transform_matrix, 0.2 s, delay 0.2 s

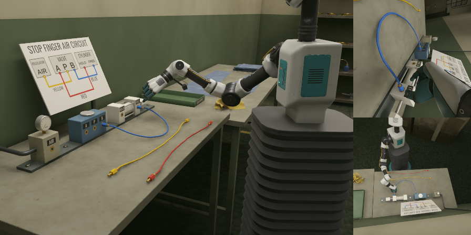R 637 -395 105, 62 -28 -73, 39 92 -2, 14, tips 15 26 124, 15 68 126, 6 43 72, -10 41 65, -21 40 59. Base. Camera 509 1259 557, -2 -95 -31, -100 1 3
matrix: -0.683 0.386 0.621 0.637 0.268 0.922 -0.278 -0.395 -0.680 -0.023 -0.733 0.105; gripper: 0.014; thumb: 0.015 0.026 0.124; index: 0.015 0.068 0.126; middle: 0.006 0.043 0.072; ring: -0.010 0.041 0.065; little: -0.021 0.040 0.059
base: 0.000 0.000 0.000

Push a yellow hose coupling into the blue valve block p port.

matrix: -0.686 0.384 0.618 0.634 0.269 0.923 -0.276 -0.393 -0.677 -0.023 -0.736 0.106; thumb: 0.016 0.027 0.124; index: 0.015 0.067 0.126; middle: 0.006 0.044 0.074; ring: -0.010 0.040 0.065; little: -0.021 0.039 0.060
